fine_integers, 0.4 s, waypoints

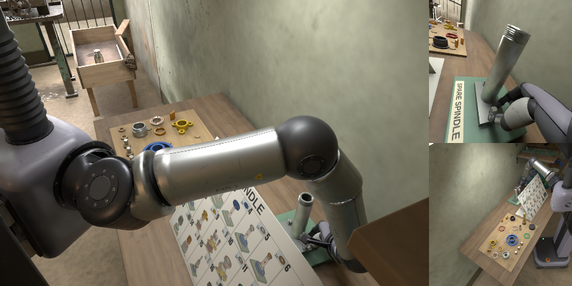R 379 -411 45, -5 42 -91, 99 12 0, 5, tips 13 27 105, 13 51 106, 5 37 55, -9 36 49. Base. Camera -122 -456 730, 66 42 -62, 53 -85 -1
37948,-41121,4550,-18422,-20872,-4097,453,1267,2665,10452,1326,5083,10557,547,3673,5470,-865,3584,4877,0,0,0

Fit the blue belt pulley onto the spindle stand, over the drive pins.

37948,-41121,7550,-18455,-20931,-4094,4093,1259,-171,10467,1260,7909,10576,548,3670,6091,-865,3484,5277,-41,-59,-6
